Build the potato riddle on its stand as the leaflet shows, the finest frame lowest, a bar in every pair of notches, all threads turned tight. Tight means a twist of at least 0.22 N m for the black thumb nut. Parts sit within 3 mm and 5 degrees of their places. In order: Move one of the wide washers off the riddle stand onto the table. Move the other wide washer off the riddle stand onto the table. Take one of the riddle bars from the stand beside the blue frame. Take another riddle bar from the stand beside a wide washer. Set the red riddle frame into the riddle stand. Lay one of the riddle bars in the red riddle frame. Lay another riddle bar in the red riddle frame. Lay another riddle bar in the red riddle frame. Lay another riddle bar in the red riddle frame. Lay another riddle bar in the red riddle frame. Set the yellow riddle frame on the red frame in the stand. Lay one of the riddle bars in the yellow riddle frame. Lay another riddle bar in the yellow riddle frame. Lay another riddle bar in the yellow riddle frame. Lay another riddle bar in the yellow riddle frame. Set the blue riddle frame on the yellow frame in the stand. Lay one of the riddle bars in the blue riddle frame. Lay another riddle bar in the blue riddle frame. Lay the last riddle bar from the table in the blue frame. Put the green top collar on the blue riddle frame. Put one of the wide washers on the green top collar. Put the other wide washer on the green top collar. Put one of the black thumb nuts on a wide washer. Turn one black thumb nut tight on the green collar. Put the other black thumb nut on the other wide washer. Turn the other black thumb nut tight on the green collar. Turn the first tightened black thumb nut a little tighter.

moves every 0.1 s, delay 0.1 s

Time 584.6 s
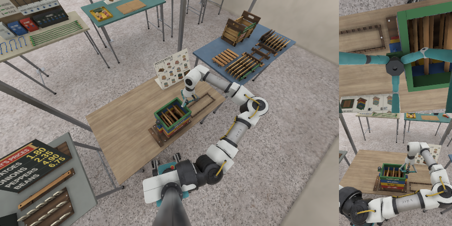C564 R531698365500600500403500523026t500481666i516509666m482511667e605627316

R498497500500525500500
hold
hold
hold
R499498501500501500500t500508497i489497495m511493495
Rt500503499i496499499m504497499
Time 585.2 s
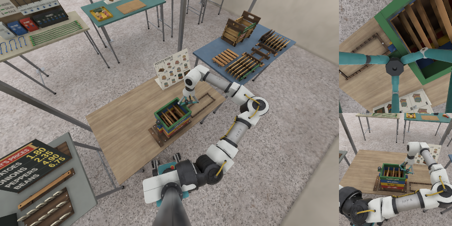C564 R531698365500600500410500544026t500481666i516509666m482510667e605627316

R499498501500497500500t500499500i500500501m500500501
R499499501500488500500i501501500m499500500
R499499501500467500500t500499499i501501499m498501499
R500499501500446500500t500498499i501502499m498501499e502504500
R499499500500432500500t500497499i502502499m497502499
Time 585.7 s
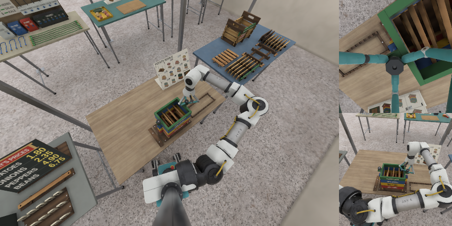C564 R531698366500600500403500524031t500478667i518510667m480511667e605628317

R499499499500427500500i502501499m498501500
R499499498500426499500e501506501
R499499499500427500500i502501500
R499499499500427500500
R499499499500427500500t500500501i501501501e502505500
